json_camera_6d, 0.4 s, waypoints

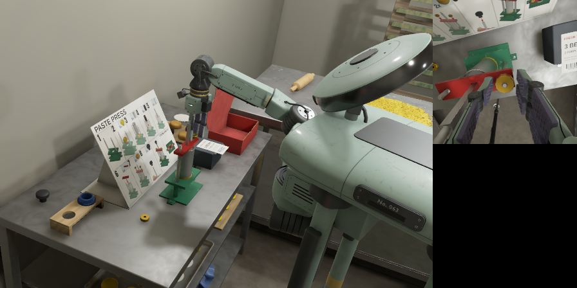R -79 -37 1463, -13 88 46, 56 -32 77, 37. Base. Camera 1654, 13 -88 -46
{"arm": {"position": [-0.079, -0.037, 1.463], "rotation": [-0.820, -0.360, 0.444, 0.556, -0.319, 0.768], "gripper": 0.037}, "base": [0.000, 0.000, 0.000]}

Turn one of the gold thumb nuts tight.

{"arm": {"position": [-0.078, -0.037, 1.464], "rotation": [-0.963, -0.004, -0.269, -0.233, -0.481, 0.845], "gripper": 0.037}, "base": [0.000, 0.000, 0.000]}
